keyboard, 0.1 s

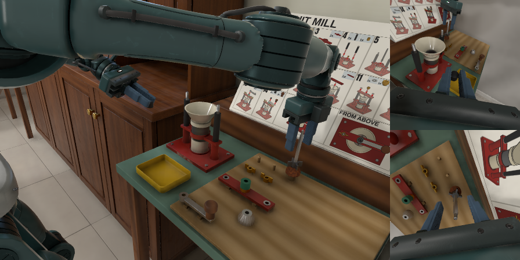R 270 345 601, -1 100 2, 86 0 51, 53. L -116 287 702, 82 42 -38, -42 -1 -91, 17. Base. Camera 466, 2 47 88, 100 -3 0

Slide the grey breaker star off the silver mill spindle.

R> f1 i3 e3 j2 L> x17
